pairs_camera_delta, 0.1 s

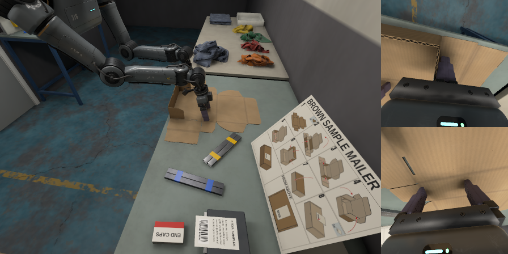R 87 -77 949, 26 72 64, 13 -68 72, 94. L -17 -243 1117, 6 73 68, 13 -68 72, 0. Base. Camera 1394, 0 -73 -69

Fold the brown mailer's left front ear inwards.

R: position x=-7 y=+13 z=+12 rotation rx=+0.0 ry=-0.3 rz=+0.3 | L: position x=-6 y=+17 z=-25 rotation rx=+1.1 ry=+0.2 rz=-0.2 | base forward=+0 left=+0 turn_left=+0.0
